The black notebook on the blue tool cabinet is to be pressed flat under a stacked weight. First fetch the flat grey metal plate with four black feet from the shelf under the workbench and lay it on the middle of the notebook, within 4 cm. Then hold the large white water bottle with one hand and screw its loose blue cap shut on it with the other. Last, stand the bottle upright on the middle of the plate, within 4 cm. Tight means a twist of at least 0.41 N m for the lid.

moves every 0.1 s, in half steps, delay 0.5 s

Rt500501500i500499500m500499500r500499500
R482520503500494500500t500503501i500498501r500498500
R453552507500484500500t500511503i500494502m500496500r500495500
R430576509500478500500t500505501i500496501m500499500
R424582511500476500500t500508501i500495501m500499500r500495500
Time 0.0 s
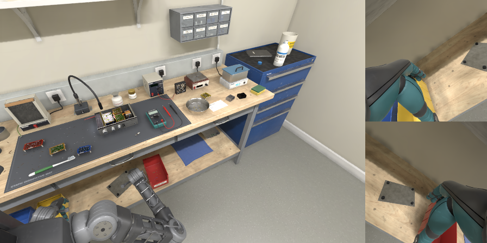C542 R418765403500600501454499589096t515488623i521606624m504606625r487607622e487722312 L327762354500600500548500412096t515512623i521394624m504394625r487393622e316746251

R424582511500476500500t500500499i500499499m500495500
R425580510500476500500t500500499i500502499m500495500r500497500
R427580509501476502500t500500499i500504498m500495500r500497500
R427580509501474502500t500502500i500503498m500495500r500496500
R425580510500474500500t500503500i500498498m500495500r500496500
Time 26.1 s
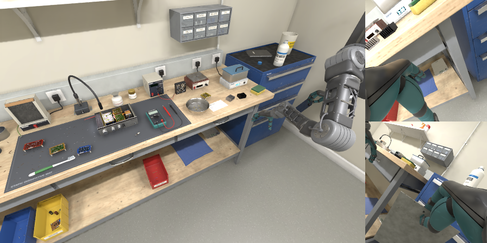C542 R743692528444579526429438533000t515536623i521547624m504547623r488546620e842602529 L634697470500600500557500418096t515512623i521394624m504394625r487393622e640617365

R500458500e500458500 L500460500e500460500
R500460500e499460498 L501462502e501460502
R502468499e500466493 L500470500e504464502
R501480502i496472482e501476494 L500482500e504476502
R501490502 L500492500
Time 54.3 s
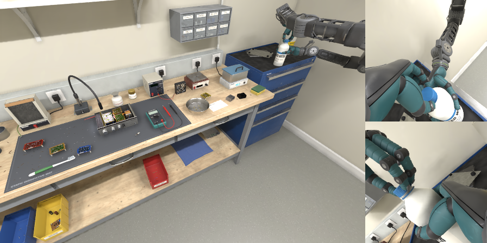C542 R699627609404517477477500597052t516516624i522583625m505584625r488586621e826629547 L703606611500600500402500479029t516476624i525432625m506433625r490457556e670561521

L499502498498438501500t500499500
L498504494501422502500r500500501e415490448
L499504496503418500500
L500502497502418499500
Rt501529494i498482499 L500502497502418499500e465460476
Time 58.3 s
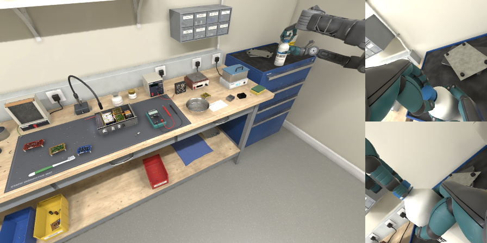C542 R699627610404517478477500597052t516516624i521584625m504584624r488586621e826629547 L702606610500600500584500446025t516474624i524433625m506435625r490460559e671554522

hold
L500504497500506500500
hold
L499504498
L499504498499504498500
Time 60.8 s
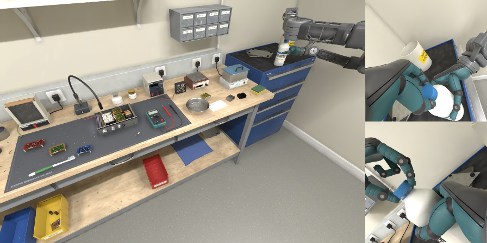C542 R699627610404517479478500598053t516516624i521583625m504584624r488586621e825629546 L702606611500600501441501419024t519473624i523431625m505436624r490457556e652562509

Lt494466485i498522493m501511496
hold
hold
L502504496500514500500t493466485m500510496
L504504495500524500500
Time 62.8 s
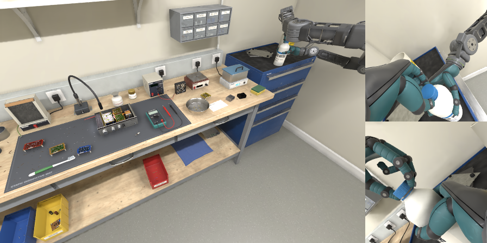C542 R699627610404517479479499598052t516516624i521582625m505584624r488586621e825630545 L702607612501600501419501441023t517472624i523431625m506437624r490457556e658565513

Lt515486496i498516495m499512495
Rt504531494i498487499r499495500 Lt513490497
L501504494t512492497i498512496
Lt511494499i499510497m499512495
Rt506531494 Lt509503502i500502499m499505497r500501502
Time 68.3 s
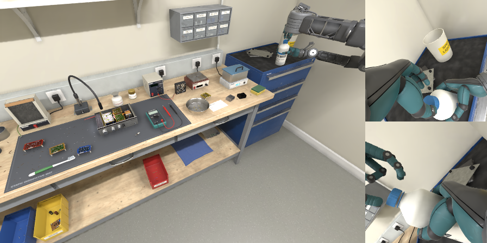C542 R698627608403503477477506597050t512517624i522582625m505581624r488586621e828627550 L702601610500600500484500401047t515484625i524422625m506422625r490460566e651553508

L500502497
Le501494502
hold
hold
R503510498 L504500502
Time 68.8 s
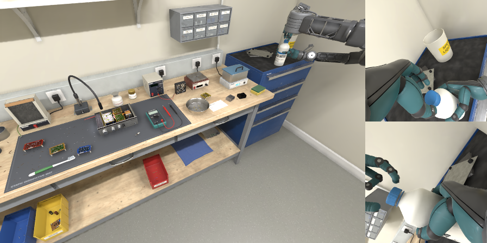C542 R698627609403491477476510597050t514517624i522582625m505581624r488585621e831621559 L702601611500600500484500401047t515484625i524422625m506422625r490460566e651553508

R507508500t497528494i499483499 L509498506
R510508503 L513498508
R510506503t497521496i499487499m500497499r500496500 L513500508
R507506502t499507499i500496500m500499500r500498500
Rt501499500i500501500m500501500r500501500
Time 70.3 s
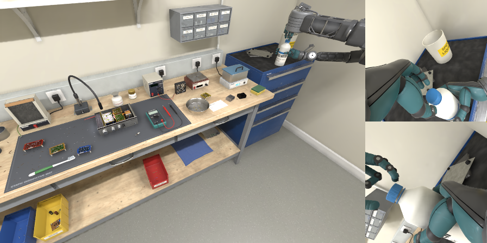C542 R700627610403492476476511596075t514504624i523595625m505593625r488595621e834618561 L705601612500600500484500401047t515484625i524422625m506422625r490460566e653552510

R500494503515500479500
R502496503516500478500
R502496506516500478500i500499500
R502494506514500482500
R501498504509500488500
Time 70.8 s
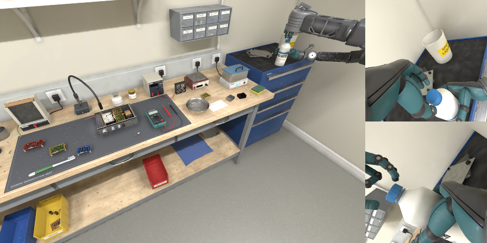C542 R700627610403492476476510596093t515494624i520605624m504599625r488600621e833619560 L705601612500600500484500401047t515484625i524422625m506422625r490460566e653552510

hold
hold
R500498500
Rt500502500i500499500m500499500r500498501
R504500495 L506498501
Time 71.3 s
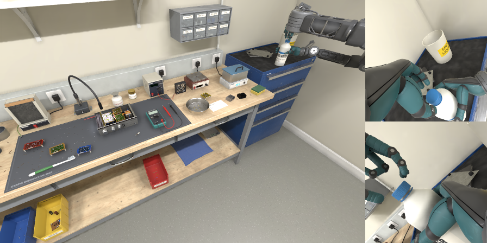C542 R701627611404513477477502597090t515494624i521599626m504599625r488600621e828627549 L705601612500600500484500401047t515484625i524422625m506422625r490460566e653552510

R507502492t500506500i500494500m500494500r500493500 L510498500
R508502494t500512500i500488500m500488500r500489500 L508500501
Rt500512500i500488500m500488500r500489500
R500500500t500512500i500488500m500488500r499488500
Rt500511500i500501500m500488500r499488500
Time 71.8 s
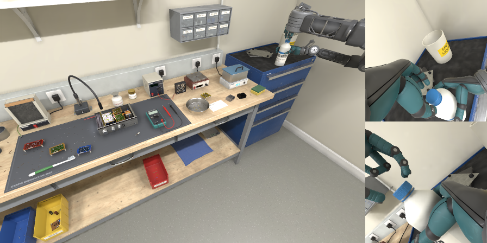C542 R701627611404517477477500597089t515494624i521599625m504599625r488600621e827627549 L705601612500600500484500401047t515484625i524422625m506422625r490460566e653552510

Rt500505500m500488500r500501500
Rt500506500i500496500m500499500r500499500
Rt501521498i500485499m500497499r501497499
Rt502536493i499477498m500493498
Rt502538491i499480497m500489497r500494499
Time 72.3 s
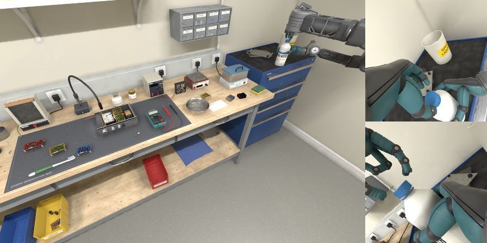C542 R702627610404517477477500597062t515508624i521586625m504585625r488586622e829627548 L706601612500600500484500401047t515484625i524422625m506422625r490460566e654552511

Rt502539490i499478497m500486497r500494500
R500504500t502537490r500493500
R500508500m500486497
Ri500479497
R500508500
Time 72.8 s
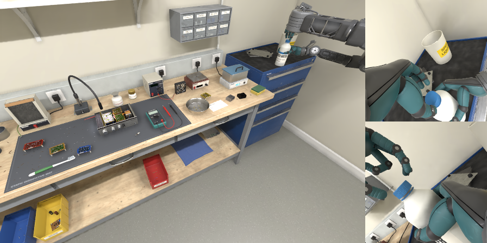C542 R702627610404517477477500597054t516513624i521581625m504582625r488585621e829627548 L706601612500600500484500401047t515484625i524422625m506422625r490460566e654552511

Rt499536491r500493499
hold
L500502500t500499500i500501500
L498512501m500501500
Rt498536490m501487497 L500522503
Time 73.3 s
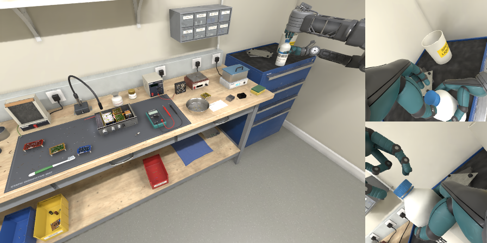C542 R702627610404517477477500597050t518515624i521580625m504580625r487583622e829627548 L706601612500600500484500401047t515484625i524422625m506422625r490460566e654552511

L500528503t500495499i500503499m500503499r500500499
L500528500t500499500i500501500m501500500r500501500
L499518498m500501500r500500501
Rt497536491r501494500 Lr500500501
L500500500
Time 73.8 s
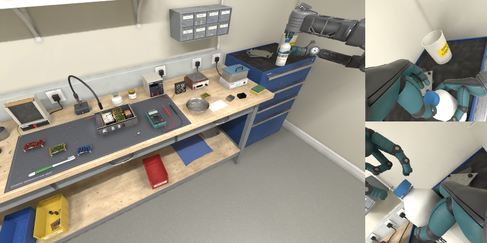C542 R702627610404517477477500597050t518515624i521580625m504580625r487583621e829627548 L706602612500600500484500401047t515484625i524423625m506422625r490460566e654553511

Lt500494500i500506500m500505500
Lt500487500i500512500m500512500
Li500512500
Lt500501500i500511500m500512500
Lt501490497i499503499m500501499r500500499
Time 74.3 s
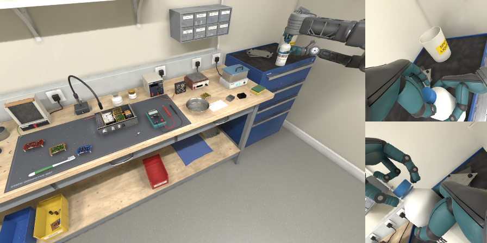C542 R702627610404517477477500597050t517515624i521580625m504580625r487583621e829627548 L706607613500600500484500401044t515483625i524424625m506424625r490460566e654556511

Lt502474491i498508496m500505496r500500497
Lt504459484i497513494m499510494
L500500500i498516494m499513494r500500497
L498500501500504500500t504463485i497519494m499515494r500500497
Rt497536491 L501500502500526500500m500515494r500500497
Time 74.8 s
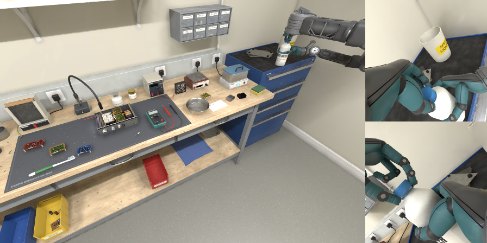C542 R702627610404517477477500597050t517515624i521580625m505580625r488583622e829627548 L706607613500600500484500401028t515478626i524434626m506435626r490460566e654555511

L501500502500548500500r500500497
L501500502500540497500i498520493m501513494r500500497e498508497
hold
Lt499463485r500499497
hold
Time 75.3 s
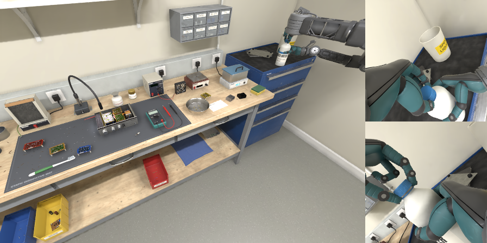C542 R702627610404517477477500597050t517515624i521580625m505580625r488583622e829627548 L706607612500600499484500401025t515474624i524433625m505435624r490460563e654556511

L503498500500504500500
L503500500500518500500t497463485m500512495r500499499
L504500499500532500500
L504498499500526500500
Lt494464485r500499499
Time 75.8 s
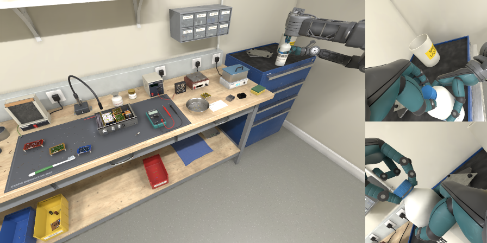C542 R702627610404517478477500597050t516515624i521580625m505580625r488583622e828628547 L705607613501600500461500408024t520474624i523433625m506436624r490460559e654557511

hold
L504498499502504499500t492464485
hold
Lt491464485
L504498499500504500500
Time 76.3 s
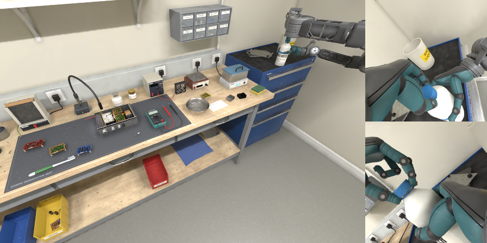C542 R702627610404517478478500597050t516515624i521580625m505580625r488583622e828628547 L705607613500600499450499413024t522474624i523433625m506437624r490458556e654559511

L504498499500516500500t489464485m500511496
L504498499499528498500
L504498499499522498500
Lt487464484m500510495
Rt496537490
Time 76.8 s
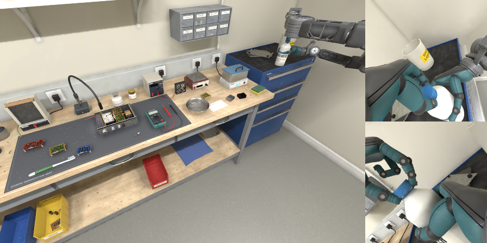C542 R702627610404517478478500598050t516515624i521580625m505580625r488583622e828628547 L705607612500600500448500415024t522474624i523433625m506437624r490457555e654559511

L504498499502504499500
hold
hold
L504498499500512500500
L504498499500518500500
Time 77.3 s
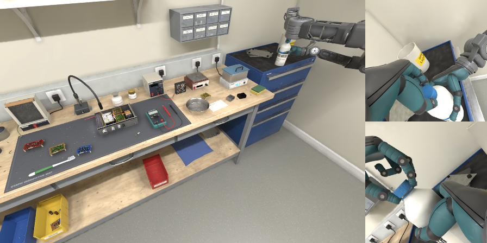C542 R702627610404517479479500598050t516514624i521580625m505580625r488583622e828629546 L705607613500600499439500421023t522473624i523433625m505437624r490457555e655561512

L504498499500516500500
hold
hold
Lt491471489i499516495m501507497
Lt495490498i500505499m500503499
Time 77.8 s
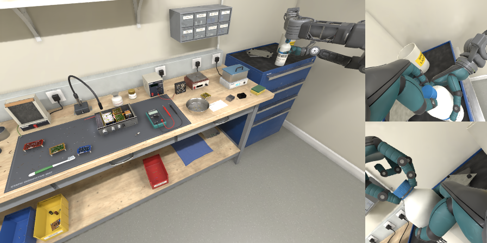C542 R702627611404517479479500598050t516514624i521580625m505580625r488583622e828629546 L705607613500600500437500422023t522473624i523433625m505438624r490457555e655561512

Lt500501500i500499500m500499500
Lt499503500i500497500m500496500
Lt498505500i500495500m500494500
Rt498536490m500486496 Lt494510500i500490500m501486501r500502505
Lt492510500i501493500r500501505
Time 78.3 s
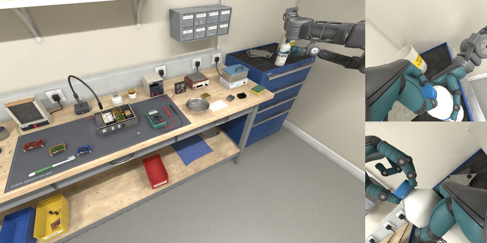C542 R702627611404517479479500598050t516514624i521580625m505580625r488583622e827629546 L706607613500600500433500425023t523473624i522433625m505438624r490457555e656562512

Lt493505500m501492501r500501505
Lt496500500r500501506
Rt499535491r500493499 Lm501500500
L499498498t500501500i500498500m501498500r500501504
L499480498
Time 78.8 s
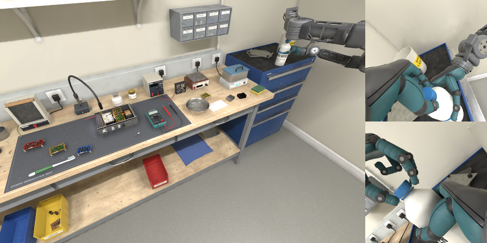C542 R702627611404517478477500597050t514515624i521580625m505580625r488583622e828628547 L706607613500600500432500427036t522480624i523427626m505431624r490458556e656562513

L499458498t500504500i500495500m500495500r500500501
L500446500
Rt500535491 L500450500
L500468500
hold
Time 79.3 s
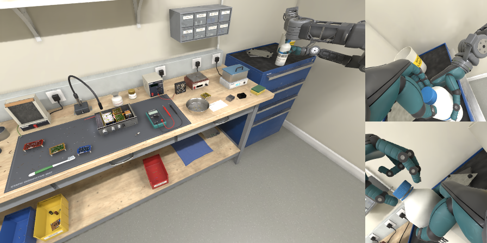C542 R702627611404517477477500597050t514515623i522580625m505580625r488584622e829628548 L706607613500600500432500427047t515485625i523422626m506422625r490460565e656562513

hold
hold
hold
hold
Rt501535491 L500502497
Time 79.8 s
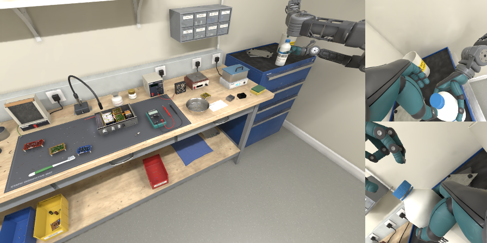C542 R702627611404517477477500597050t514515623i522580625m505580625r488584621e829627548 L706595613500600500432500427056t515488625i523418626m506418625r490460566e657557513

hold
hold
hold
R498476497 L478468484e481478487
R495446504500502500500 L456438468498498501500
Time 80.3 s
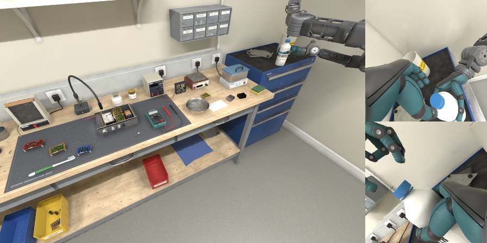C542 R702627611404517477477500597050t515515623i522580625m505580625r488583621e829628548 L706595613500600500432500427056t515488625i524417626m506418625r490460566e657557513

R484430529500510503500 L432436455500488500500
R475440561501518502500t504536491i500481497 L423462450500480500500
R470460577501524502500 L417484441500472500500
R464474583500528500500e406508500 L416494440499470498500e438490422
R465482588500530500500e417496516 L415500441499468498500
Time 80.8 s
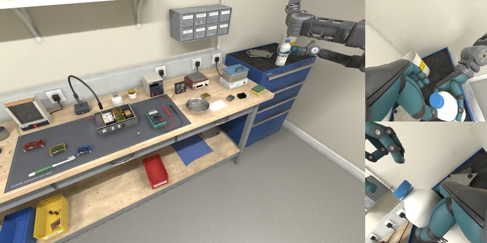C542 R702627610404518477477501597050t514515623i521579625m504580625r488584621e828628547 L705594611500600500432500427056t515488625i524417626m506418625r490460566e655556512

R465482590502530499500e427486529 L413498442500468500500
R466486592503530500500e429480532 L415500441498470501500
R465490590501530502500e418480520 L420500445498472501500
R467496586501532502500t505536491m500486496r500493499e396480497 L448500466500482500500
R469502582500534500500e385474485 L481498487500492500500
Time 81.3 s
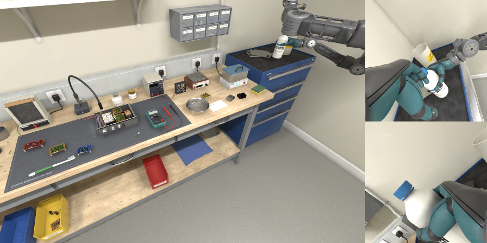C542 R696615625402517492492501600050t513515623i521579625m504580625r488584622e810631546 L685584598500600500446500416056t515488625i523417626m506418625r490460566e640551496

R470510581502536499500e387462488
R472512580502534499500e393452496
R475510561502526499500e413452499 L500500503
R481506541500520500500e433458500
R488504534500516500500e443460500
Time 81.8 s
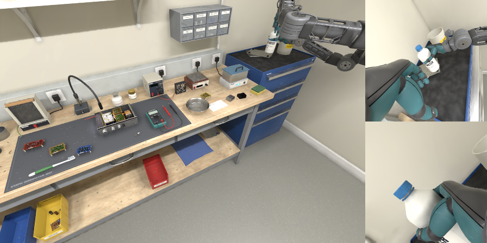C542 R688612649403515518519500598050t514515623i521579625m504580625r488584621e789627551 L665584584500600500469500405056t515488625i523417626m506418625r490460566e630550477

R490504534500516500500e444456501
R488502531502514499500e448454503
R490500517502508499500
R495500506
hold
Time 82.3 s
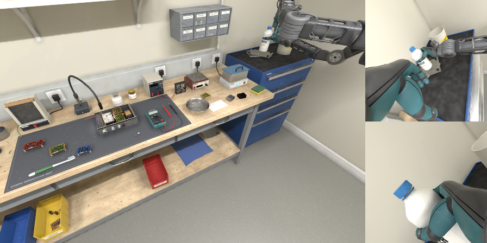C542 R682616666410516540541500591050t515515623i521579625m504580625r487583621e766616551 L665584584500600500470500405056t515488625i523417626m506418625r490460566e630550477

hold
hold
hold
R500498503 L500500503
hold
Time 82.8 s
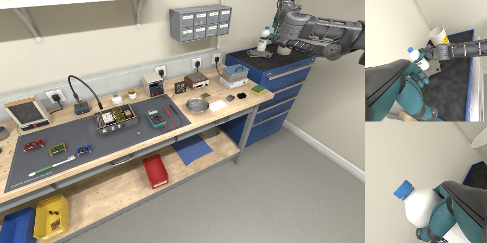C542 R680617672414515549550500587050t515515623i521579625m504580625r487583621e756608551 L665584584500600500469500405056t515488625i523417626m506418625r490460566e630550477

L500498503
hold
hold
R499514506e504498509
R500528507e513500518
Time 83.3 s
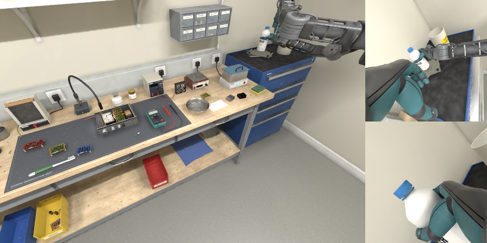C542 R680617673414515549550500587050t515515623i521579625m504580625r487583621e756608551 L665584584500600500469500405056t515488625i523417626m506418625r490460566e630550477

R499532506e518504521
R500524503t505536491
R498514501
hold
hold
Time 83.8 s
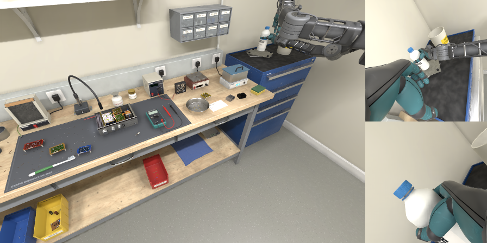C542 R680618673414515549550500587050t515515623i521579625m504580625r487583621e756608552 L665584585500600500469500405056t515488625i523417626m506418625r490460566e630550477

R500498503
hold
hold
hold
hold
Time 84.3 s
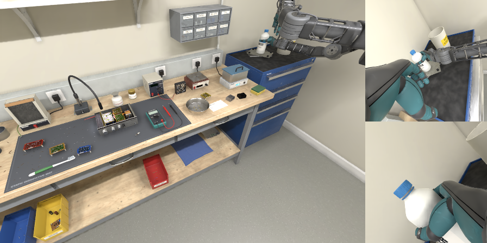C542 R680624673414515549550500587050t516515623i521579625m504580625r487583621e759609555 L665584585500600500469500405056t515488625i523417626m506418625r490460566e630550477

R498502501
R497506502t502528494i500486498m500489497r500495500
R500506503t501510499i500495500m500496499r500498500
Rt500499500i500501500m500501500r500501500
Rt499497500i500503500m500503500r500504500
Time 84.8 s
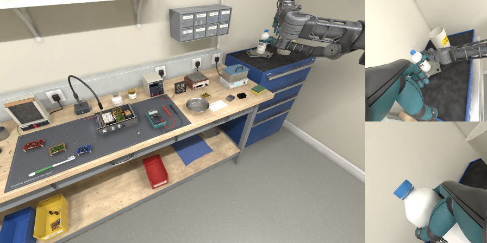C542 R680624673414515549550500587050t516515623i521579625m504580625r487583621e759609555 L665584585500600500469500405056t515488625i523417626m506418625r490460566e630550477

Rt499497500i500504500m500505500r500506500
R500504500t499485500i500516500m500517500r500517500
Rt500482501i500524499m500520500r500518500
Rt499482499i500516500m500515500r500511500
Rt500493500i500505500r500504500
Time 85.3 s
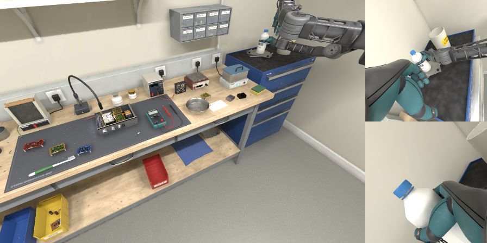C542 R680624674414515549550500587054t517512623i521581625m504581625r487583621e760609556 L665584585500600500469500405056t515488625i523417626m506418625r490460566e630550477

hold
R503500498t500499500i500501500m500503500r500503500e506506498
R522498486e512526476
R547496476t500497499i500502499m500504500r500503500e533550461
R570490464500502500500e572572462
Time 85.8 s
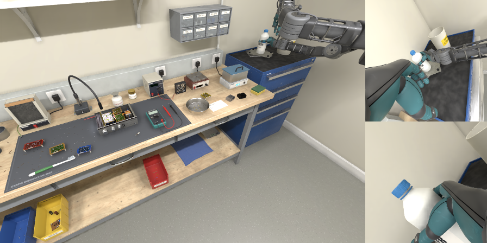C542 R680625674414515549550500587096t516492624i521605624m504601625r487603622e760609556 L665584585500600500469500405056t515488625i523417626m506418625r490460566e630550477

R583486454500500500500e613578479
R587480446e638568493
R589474445e647550504 L500500500
R562478459e608528508
R529488482e551510505
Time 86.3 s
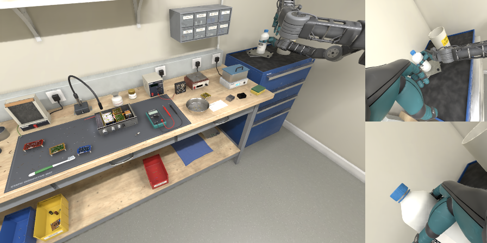C542 R684624671415515550550500586096t515489623i521603625m504605625r487606622e763614552 L665584585500600500469500405056t515488625i523417626m506418625r490460566e630550477

Re510500503
hold
hold
hold
hold
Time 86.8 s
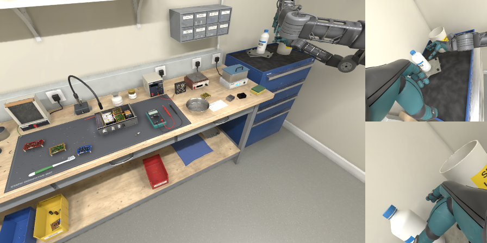C542 R704619660415516550551500586096t515488623i521602625m504607625r487607622e794629549 L665584585500600500469500405056t515488625i523417626m506418625r490460566e630550477

R503500500
hold
hold
hold
hold
hold
